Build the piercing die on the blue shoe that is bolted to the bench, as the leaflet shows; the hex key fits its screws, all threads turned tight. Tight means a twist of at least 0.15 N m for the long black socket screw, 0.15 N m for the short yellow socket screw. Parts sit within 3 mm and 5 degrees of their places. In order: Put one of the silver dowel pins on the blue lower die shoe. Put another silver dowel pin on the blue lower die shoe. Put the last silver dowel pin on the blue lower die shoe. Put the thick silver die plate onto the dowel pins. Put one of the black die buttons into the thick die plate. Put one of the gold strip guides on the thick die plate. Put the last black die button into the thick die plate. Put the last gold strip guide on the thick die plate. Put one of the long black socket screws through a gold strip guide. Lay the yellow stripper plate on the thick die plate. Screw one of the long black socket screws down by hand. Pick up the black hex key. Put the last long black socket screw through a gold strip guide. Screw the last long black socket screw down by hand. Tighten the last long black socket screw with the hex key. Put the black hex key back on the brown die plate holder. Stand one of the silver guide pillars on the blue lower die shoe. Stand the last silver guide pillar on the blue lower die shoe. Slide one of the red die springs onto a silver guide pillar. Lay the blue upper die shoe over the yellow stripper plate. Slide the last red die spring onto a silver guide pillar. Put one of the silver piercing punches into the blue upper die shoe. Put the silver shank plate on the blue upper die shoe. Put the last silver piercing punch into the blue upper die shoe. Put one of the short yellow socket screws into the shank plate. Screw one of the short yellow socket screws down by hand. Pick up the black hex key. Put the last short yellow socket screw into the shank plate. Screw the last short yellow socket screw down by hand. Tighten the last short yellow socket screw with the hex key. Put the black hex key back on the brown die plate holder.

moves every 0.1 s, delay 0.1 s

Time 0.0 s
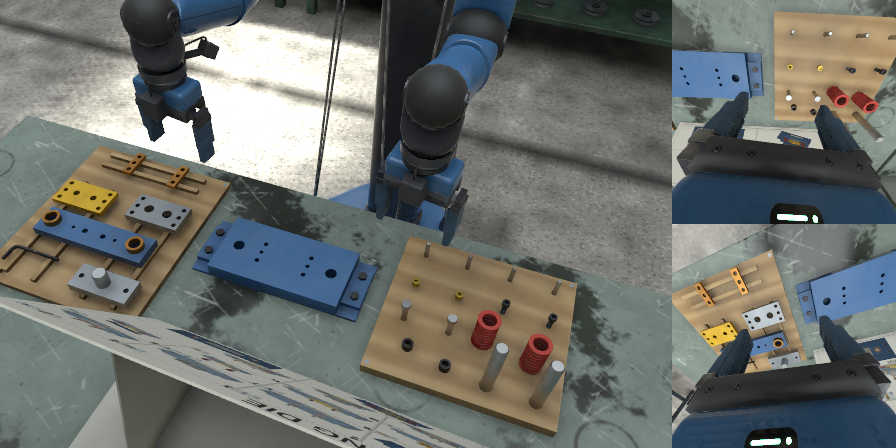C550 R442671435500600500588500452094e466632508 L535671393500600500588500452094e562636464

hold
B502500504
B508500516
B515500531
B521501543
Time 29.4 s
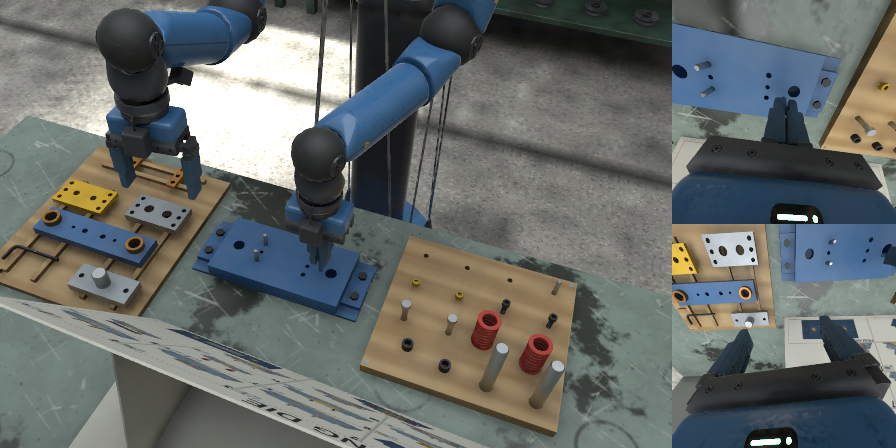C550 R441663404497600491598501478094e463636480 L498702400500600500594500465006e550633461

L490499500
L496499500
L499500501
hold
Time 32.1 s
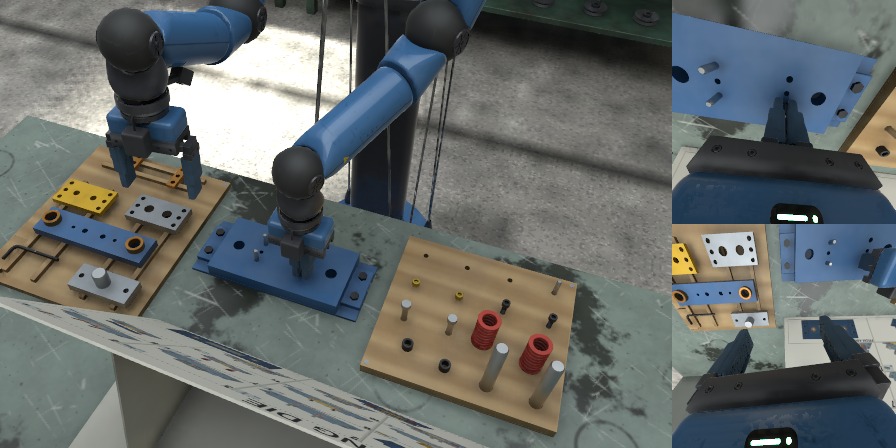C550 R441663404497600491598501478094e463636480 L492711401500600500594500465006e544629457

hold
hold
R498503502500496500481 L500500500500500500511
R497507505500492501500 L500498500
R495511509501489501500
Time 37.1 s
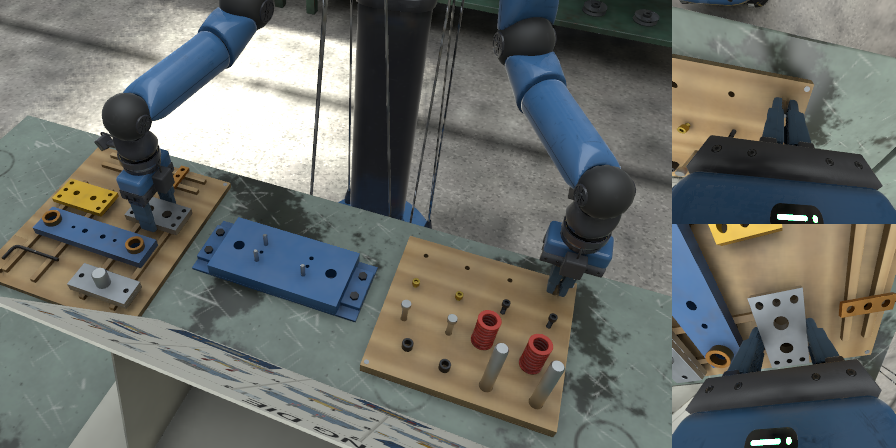C550 R423714435500600500535500594058e464644502 L599711394500600501594500465007e584642471

R500500500500500500490
R500500500500500500490 L500500500
hold
R500501500
hold
hold
L500501500
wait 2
L500490500
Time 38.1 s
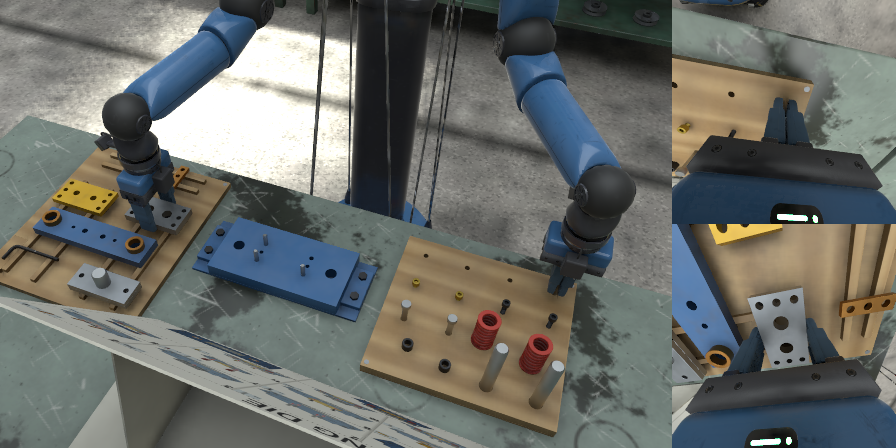C550 R423714435500600500535500594058e464644502 L599711394500600501594500465006e584642471

L499480500
L496476501
L491477502
L480485503
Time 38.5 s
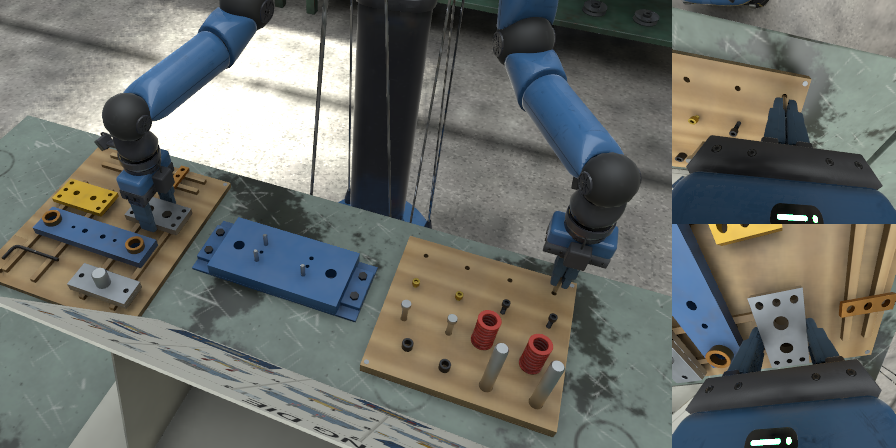C550 R423714435500600500535500594058e464644502 L599704394500600500594500465006e584643472

L469495505
L459499506
L453499507
L451499508
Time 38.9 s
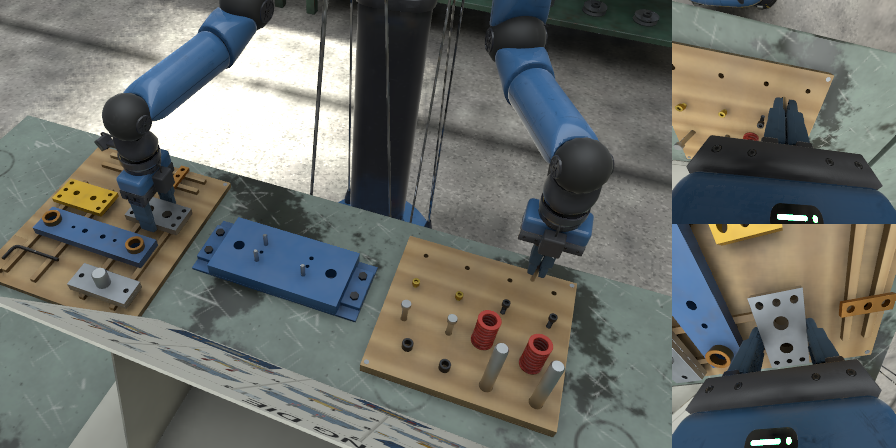C550 R423714435500600500535500594058e464644502 L586700396501600501594500465006e581643475

L451500508
L450500508
L450500508
L451501508
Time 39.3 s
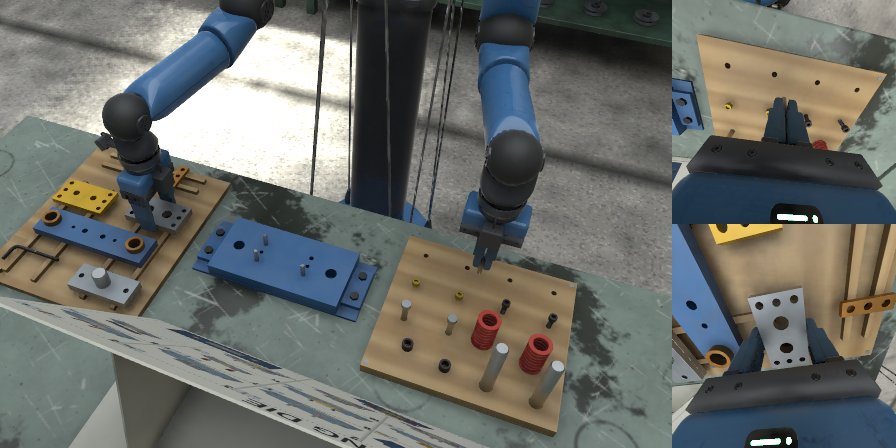C550 R423714435500600500535500594058e464644502 L564700399501600500594499465006e577644478

L451501507
L450501507
L450502507
L451502508
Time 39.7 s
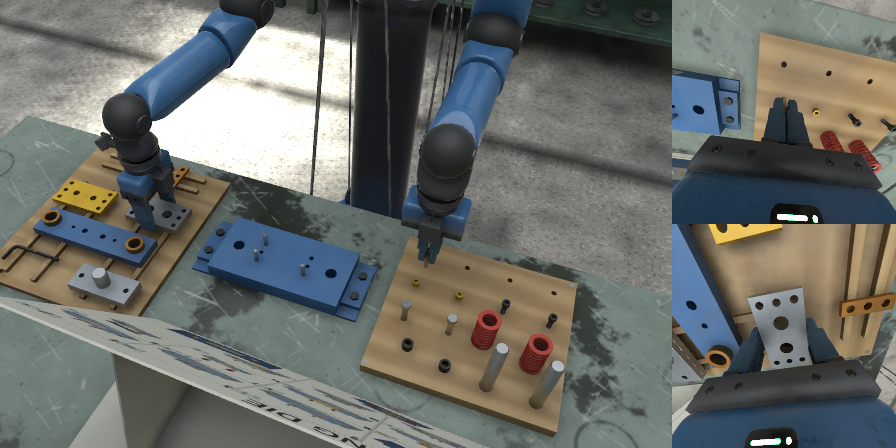C550 R423714435500600500535500594058e464644502 L542701403501600500594499465006e572643476

L451501508
L451501507
L451501507
L452501507
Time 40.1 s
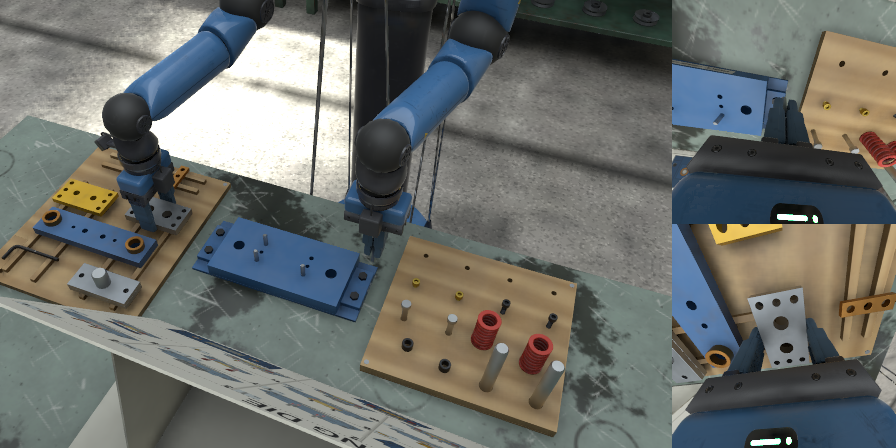C550 R423714435500600500535500594058e464644502 L520702406501600500594499465006e564641472

L456501507
L465501506
L474501504
L484500502
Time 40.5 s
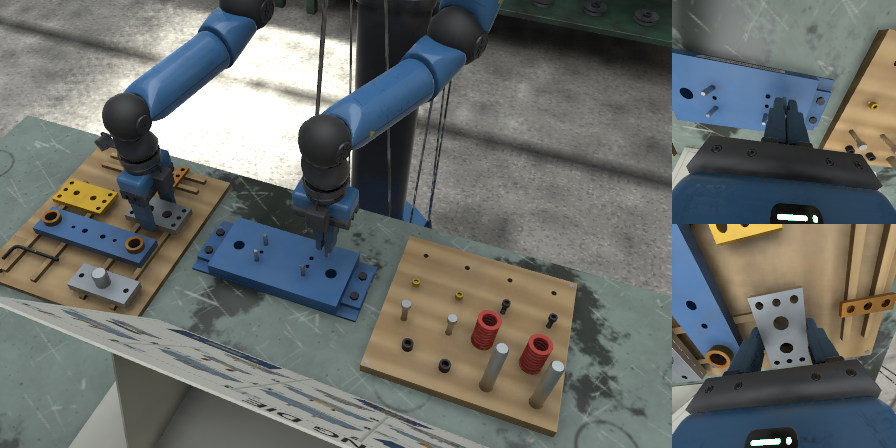C550 R423714435500600500535500594058e464644502 L501702409501600500594499465006e554637467

L492500501
L496500500
L498499500
hold
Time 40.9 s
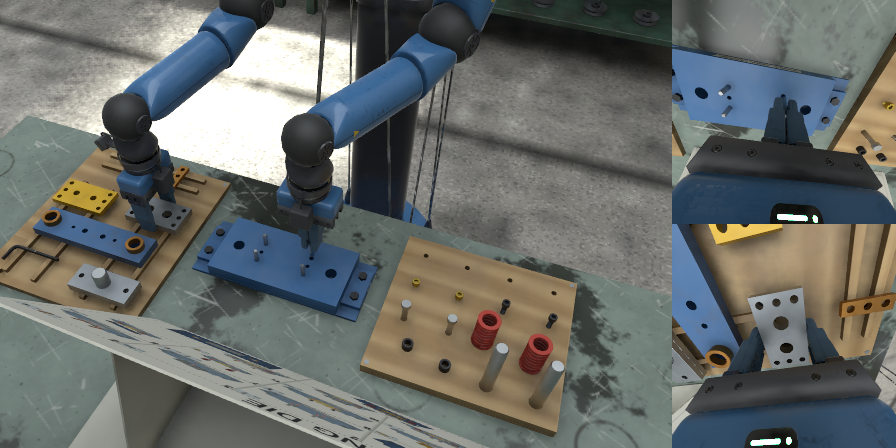C550 R423714435500600500535500594058e464644502 L496703409500600500594500465006e551636466

hold
hold
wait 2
L500501500
L500504500
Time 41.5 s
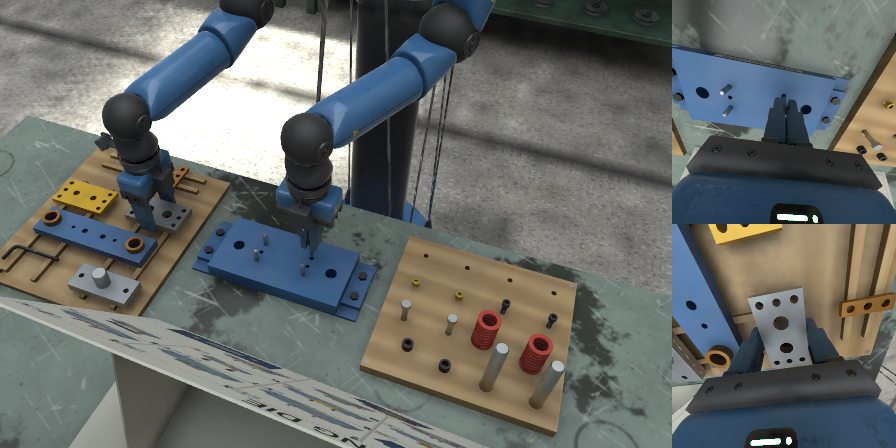C550 R423714435500600500535500594058e464644502 L496702409500600500594500465006e551636466

L499505500
L499505500
L500505500
L500505500
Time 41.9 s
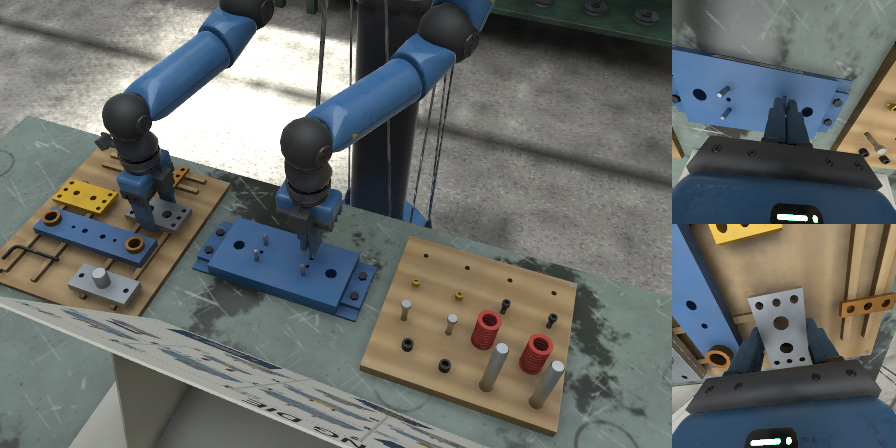C550 R423714435500600500535500594058e464644502 L495705410500600501594500465006e551636466

L500505500
L500505500
L500504500
L500504500
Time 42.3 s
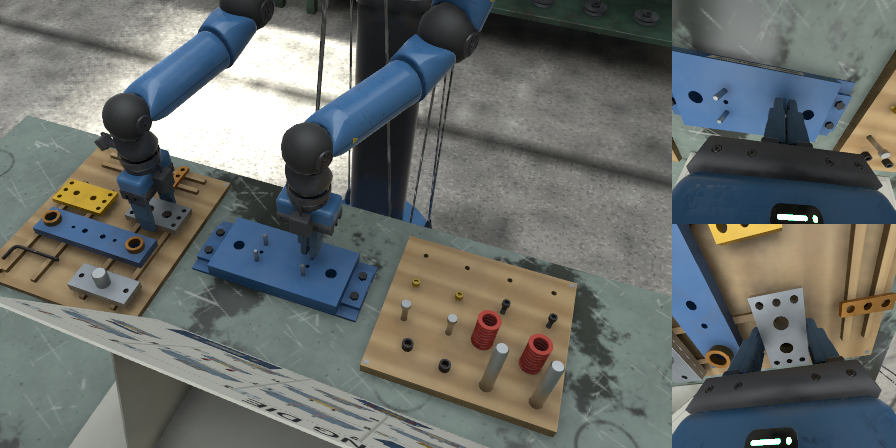C550 R423714435500600500535500594058e464644502 L496707409500600500594500465006e550636466

L500505500
L500505500
L500505500
L500505500
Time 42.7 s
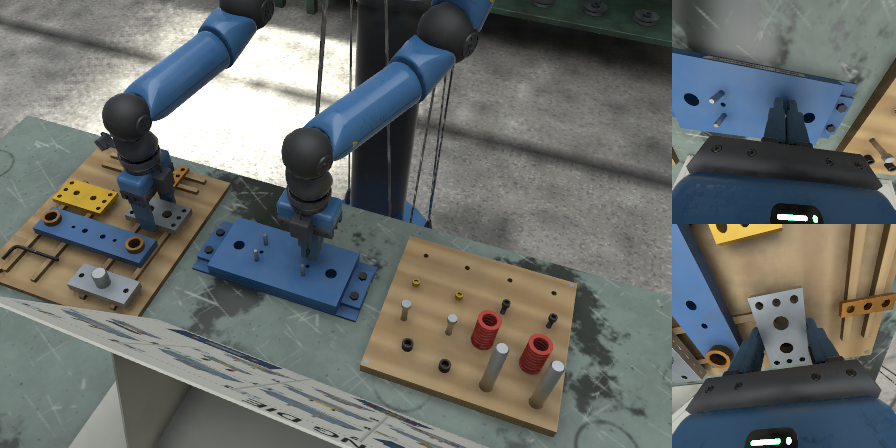C550 R423714435500600500535500594058e464644502 L496709409500600500594500465006e550635465

L500505500
L500505500
hold
L500503501
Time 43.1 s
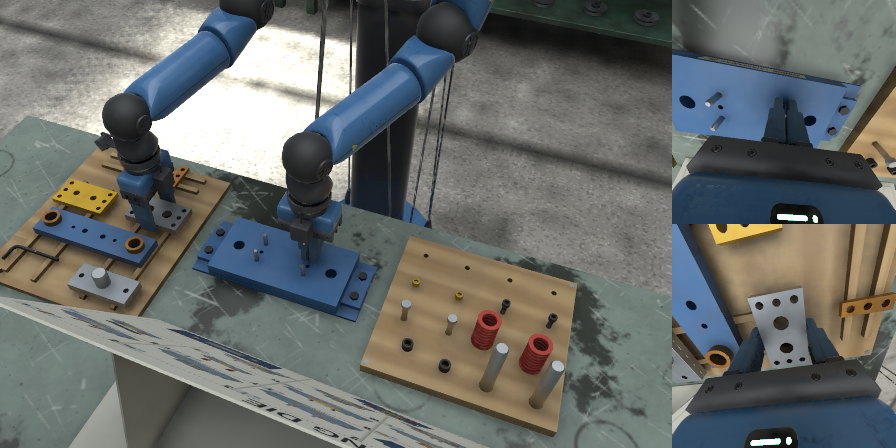C550 R423714435500600500535500594058e464644502 L496711409500600500594500465006e550635465

hold
hold
R500490500 L500501500500500500511
R501479499 L500499500
R505473496
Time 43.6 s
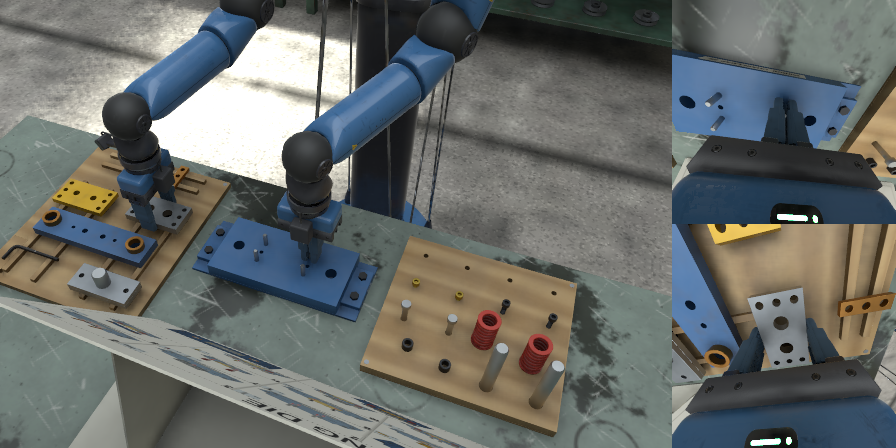C550 R423713435500600500535500594058e464644503 L496711409501600500594500465006e550635465

R513474494 L500496500
R524482490 L500488500
R534491486 L501481500500500500517
R542495482 L504480497500499500500
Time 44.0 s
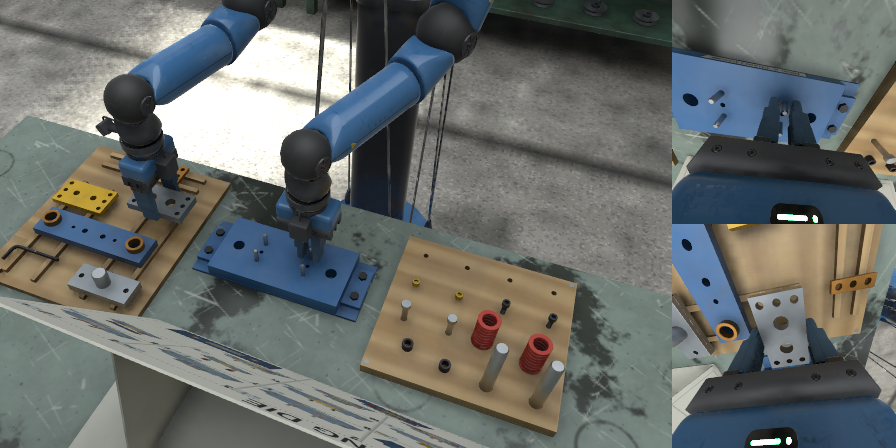C550 R429703432500600500535500594058e466644503 L495708409501600500594500465017e550635465

R546495480 L508483492499497500500
R548495479 L515489485499494500500
R548496479 L522494477498490500500
R548497479 L528496470498487501500
